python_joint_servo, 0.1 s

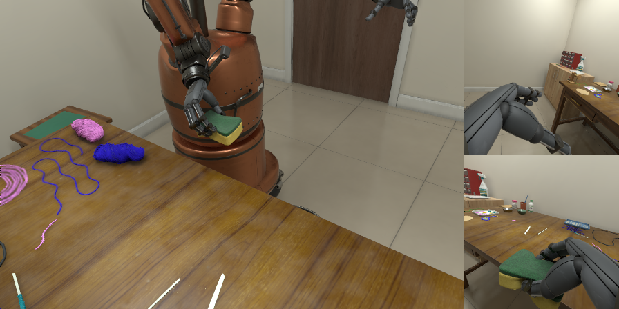R joints 44 23 11 139 20 -59 26, 418 -428 850, 69 -1 -73, 13 -98 13, 37, tips 14 12 105, 17 61 105, 3 62 105, -11 59 103. L joints -2 37 -11 99 99 42 -73, 602 70 972, 8 -88 -46, -99 -4 -10, 81, tips 13 10 103, 18 -89 104, 3 -89 105, -11 -90 102. Torso joints 19. Camera 887 -903 1241, -55 60 -58, 78 62 -9
right.servo_j([0.760, 0.406, 0.192, 2.427, 0.344, -1.023, 0.451])
right.gripper.move(0.037)
right.move_thumb(0.014, 0.012, 0.105)
right.move_index(0.017, 0.061, 0.105)
right.move_middle(0.003, 0.062, 0.105)
right.move_ring(-0.011, 0.059, 0.103)
left.servo_j([-0.027, 0.648, -0.187, 1.723, 1.728, 0.741, -1.267])
left.gripper.move(0.081)
left.move_thumb(0.013, 0.010, 0.103)
left.move_index(0.018, -0.089, 0.104)
left.move_middle(0.003, -0.089, 0.105)
left.move_ring(-0.011, -0.090, 0.102)
torso.move(0.019)

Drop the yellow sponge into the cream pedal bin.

right.servo_j([0.690, 0.490, 0.256, 2.459, 0.414, -1.133, 0.429])
right.gripper.move(0.024)
right.move_thumb(0.013, 0.018, 0.105)
right.move_index(0.017, 0.059, 0.105)
right.move_middle(0.004, 0.061, 0.105)
right.move_ring(-0.010, 0.056, 0.103)
left.servo_j([-0.027, 0.650, -0.186, 1.723, 1.730, 0.741, -1.270])
torso.move(0.020)
